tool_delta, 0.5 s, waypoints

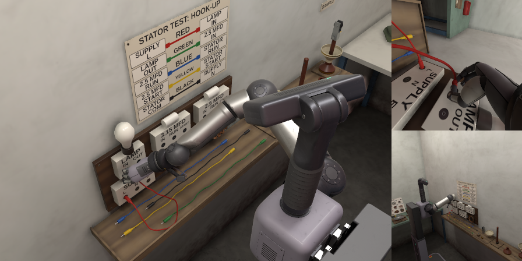R -222 966 800, -52 64 56, -73 0 -68, 2, tips 15 27 90, 15 48 91, 6 37 60, -8 34 54. Base. Camera 1181, -1 70 72, 100 1 0

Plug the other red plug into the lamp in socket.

R500500500500500500498t501509497i502491495m500500496r500500496 B500500500
